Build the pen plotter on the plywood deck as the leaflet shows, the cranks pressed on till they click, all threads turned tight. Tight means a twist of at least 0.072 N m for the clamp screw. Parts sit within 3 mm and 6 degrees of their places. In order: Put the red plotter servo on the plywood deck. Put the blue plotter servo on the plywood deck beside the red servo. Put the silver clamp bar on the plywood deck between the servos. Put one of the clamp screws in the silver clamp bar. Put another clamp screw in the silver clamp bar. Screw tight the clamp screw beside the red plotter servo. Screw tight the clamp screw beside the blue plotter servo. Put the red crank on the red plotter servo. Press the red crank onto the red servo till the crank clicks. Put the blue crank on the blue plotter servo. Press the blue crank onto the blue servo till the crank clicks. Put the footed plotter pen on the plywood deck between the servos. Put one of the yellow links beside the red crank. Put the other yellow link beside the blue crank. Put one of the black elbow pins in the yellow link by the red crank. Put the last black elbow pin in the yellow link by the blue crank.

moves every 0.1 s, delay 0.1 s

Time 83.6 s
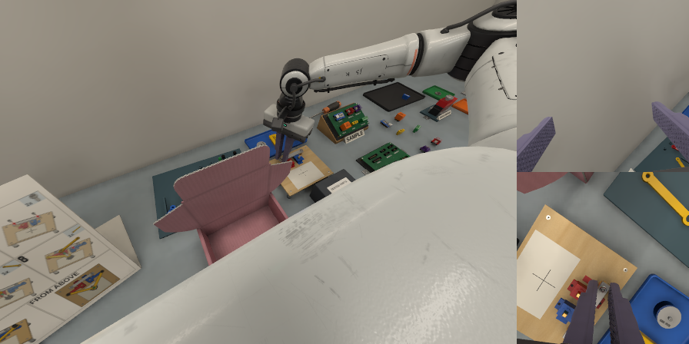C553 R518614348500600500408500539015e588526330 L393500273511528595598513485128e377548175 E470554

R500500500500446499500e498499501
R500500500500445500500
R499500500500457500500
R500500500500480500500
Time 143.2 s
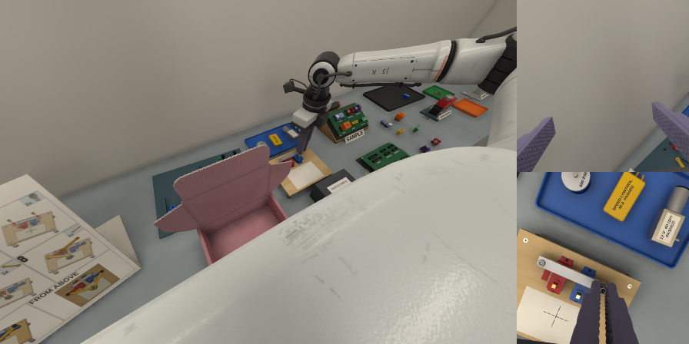C553 R537614358500600500583500556007e600528323 L393500273511528595598513485128e377548175 E470554

R500501501501555500500
R500501501501555500500e500498500
R500501501500554500500
R500501501500554500500
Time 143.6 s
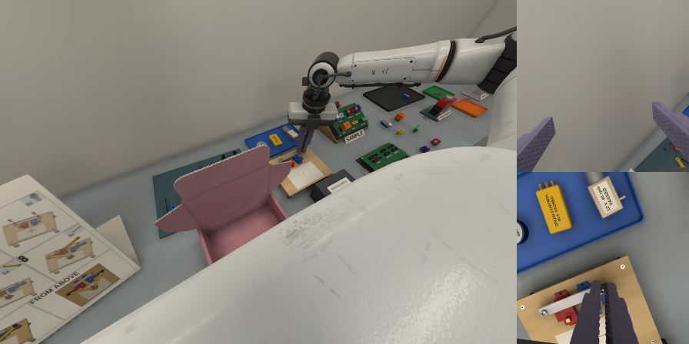C553 R536615358500600499595500467007e599528323 L393501273511528595598513485128e377549176 E470554

R500501501501555500500
R501501500501555500500
R501501500500551500510e501498499
R501501500500532500508
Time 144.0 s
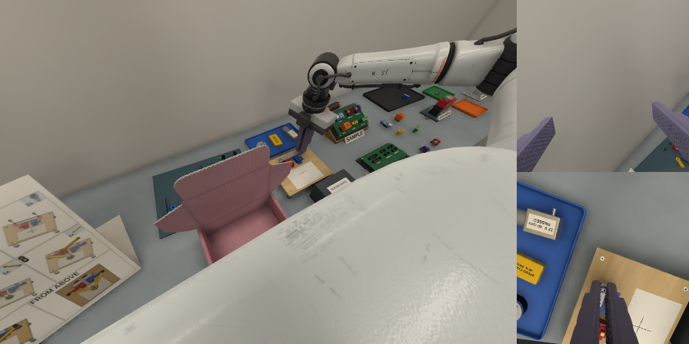C553 R536614358500600500546500411007e600528323 L393500273511528595598513485128e377548175 E470554

hold
hold
R500500500500496500500
R500500500500477500500
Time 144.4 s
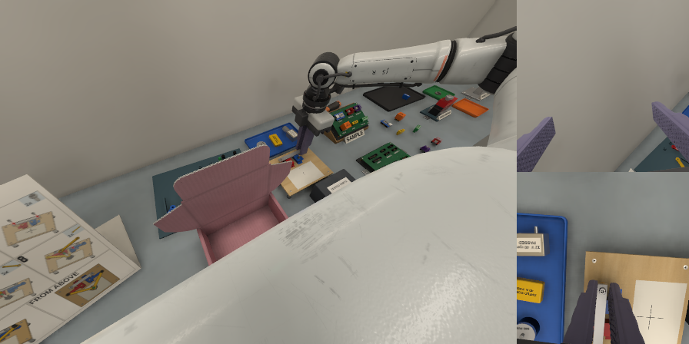C553 R537614358500600500544500410015e600528323 L393500273511528595598513485128e377548175 E470554

R500500500500457500500
R500500500500448500500
R500500500500446500500e498498501
R500500500500445500500
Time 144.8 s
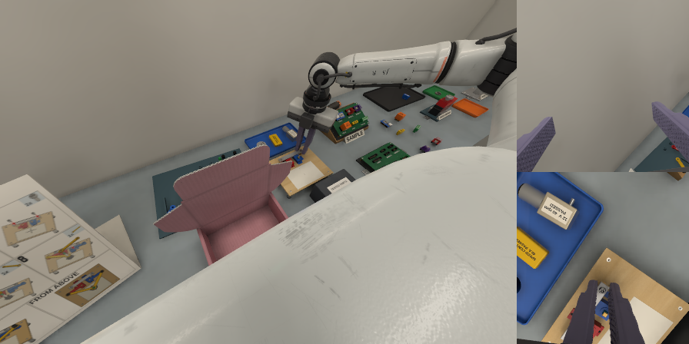C553 R537615358500600500592500461015e600528323 L393500273511528595598513485128e377548175 E470554

R500500500500445500500
R500500500500445500500
R500500500500445500500
R500500500500446500500e498498501
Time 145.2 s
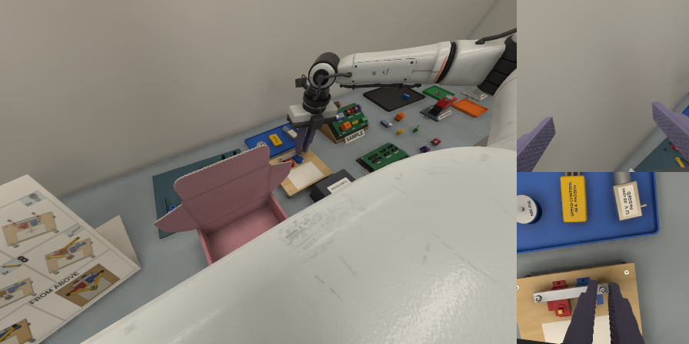C553 R537615358500600500586500551015e600529323 L393500273511528595598513485128e377548175 E470554

R500500500500446499500
R500500501500445500500
R500500500500445500500
R500500500500446500500
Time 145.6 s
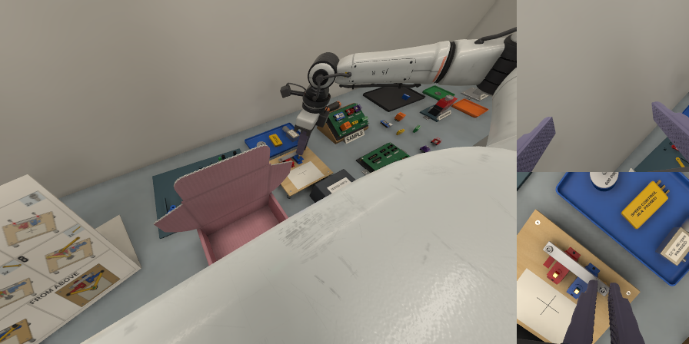C553 R536614358500600500522500598015e600529323 L393500273511528595598513485128e377548175 E470554

R500500500500446500500e498498501
R500500500500445500500
R500500500500445500500
R500500500500446500500
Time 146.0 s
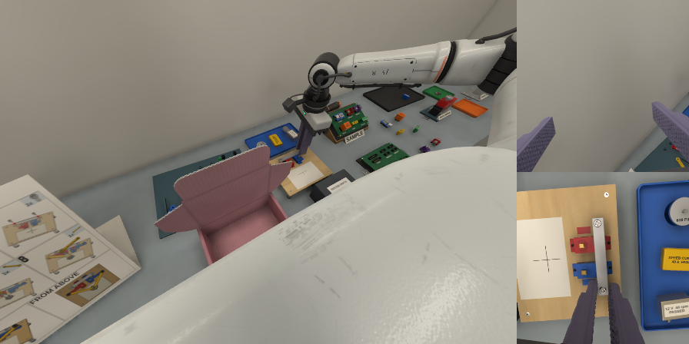C553 R536615358500600500444500583015e600529323 L393500273511528595598513485128e377548175 E470554

R500500500500446499500
R500500500500445499500e500498500
R500500500500445500500
R500500500500446500500
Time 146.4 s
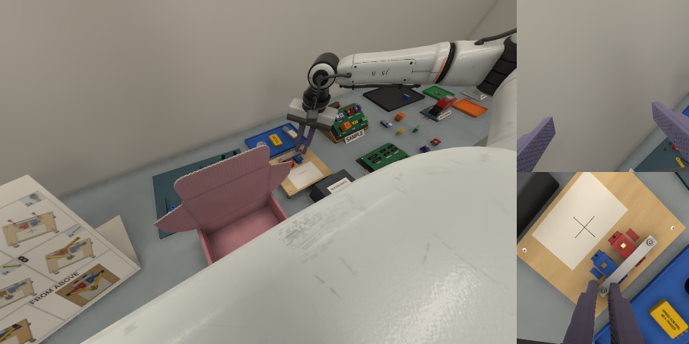C553 R537615359500600500403500525015e600529323 L393500273511528595598513485128e377548175 E470554

R500500500499449499500
R500500500500468499500
R500500500500489500500
R500500500
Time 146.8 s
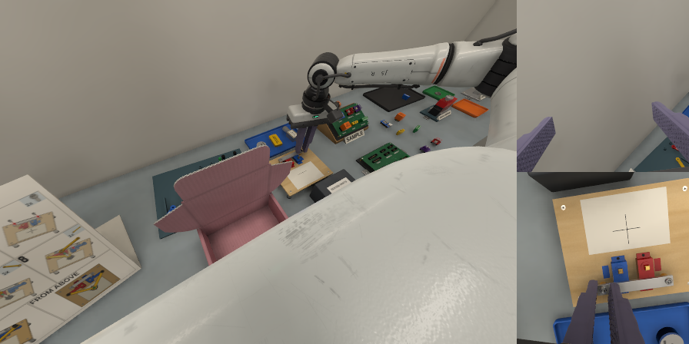C553 R537615358500600500403500477015e600529323 L393500273511528595598513485128e377548175 E470554

hold
R500500500500500500485
hold
hold
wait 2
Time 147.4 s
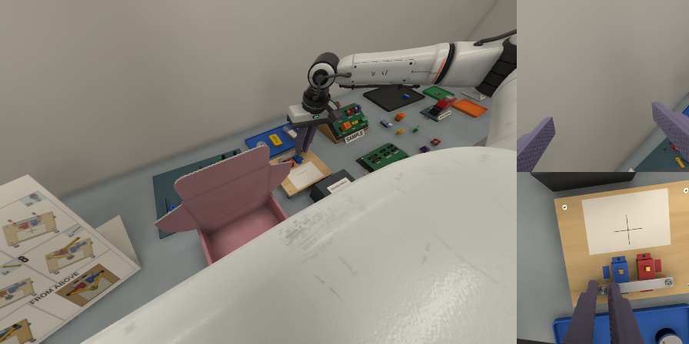C553 R537615358500600500403500477008e600529323 L393500273511528595598513485128e377548175 E470554

hold
R500500500500504500500
R500500500500523500500e498496501
R500501500500543500500
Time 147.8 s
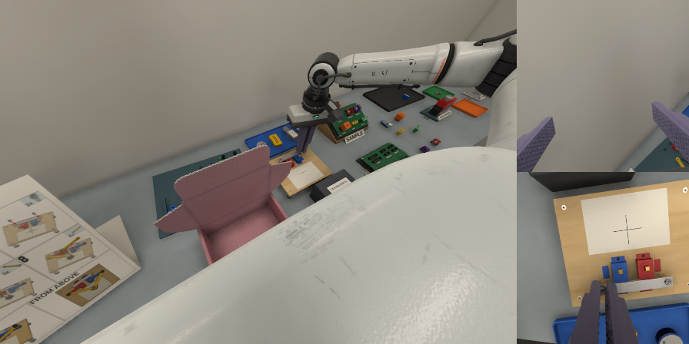C553 R537615358500600500401500483008e600529323 L393500273511528595598513485128e377549175 E470554

R500501500500552500500
R500501500500554500500
R500501500500555500500
R500502500500555500500e501498499
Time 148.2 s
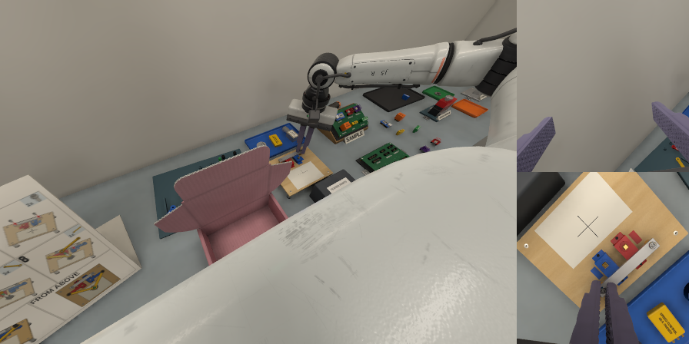C553 R537615358500600500418500557008e600529323 L393501273511528595598513485128e377549176 E470554

R500502500501554500500
R500502500501554500500
R500502500500555501500
R500502500500555501500e500499500
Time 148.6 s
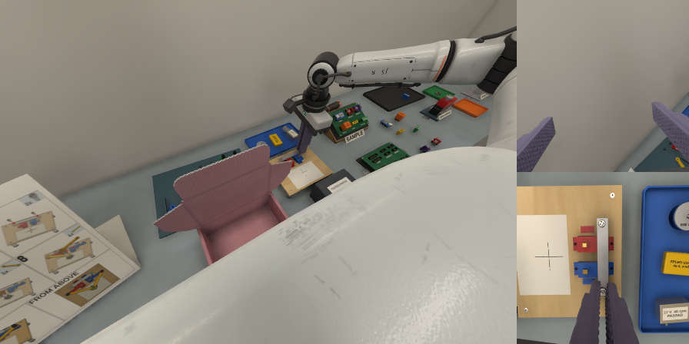C553 R536614359500600500496500600008e600529323 L393500273511528595598513485128e377548175 E470554

R500502500500555500500
R500502500500554500500
R500502500500554500500
R500502500500555500500e500499500
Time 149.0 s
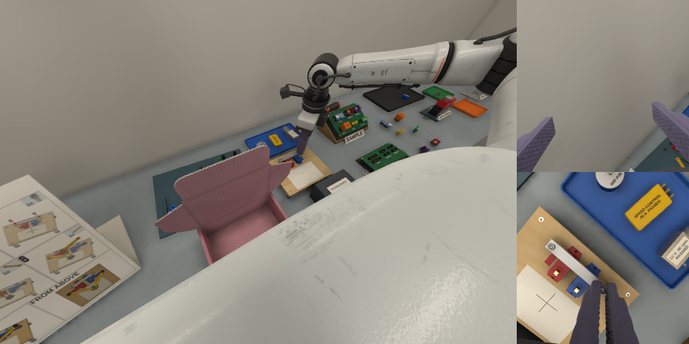C553 R536615359500600500570500571008e600529323 L393501273511528595598513485128e377549176 E470554

R500502500500555500500
R500502499500555500500
R500502499500555500500e500500500
R500502499500555500500
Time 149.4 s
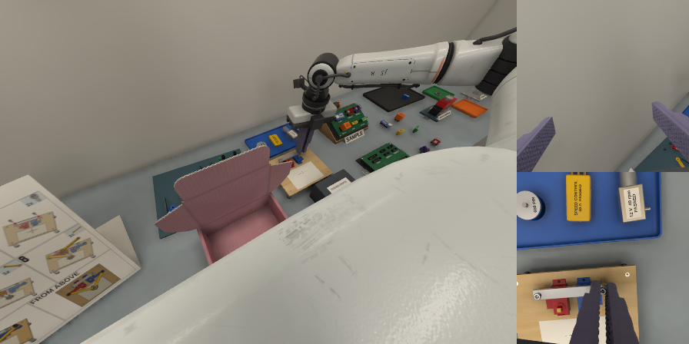C553 R536615359500600500600500507008e600529323 L393501273511528595598513485128e377549176 E470554

R500502500500555500500
R500502500500555500500e498498501
R500502500500555500500
R500502500500551500500
